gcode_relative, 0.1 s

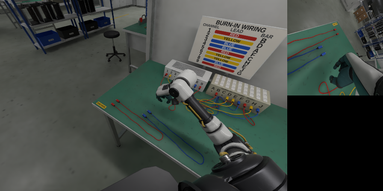R 437 -345 919, 3 -27 -96, 76 63 -15, 13, tips 15 27 124, 15 66 125, 6 43 74, -10 41 66, -21 39 59. Base. Head -25 44. Camera 87 -39 1435, 62 -30 -73, -42 -91 2

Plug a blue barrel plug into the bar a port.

G91 G1 X0.0 Y12.8 Z-1.2 A-0.3 B-1.6 C6.9 S13.2
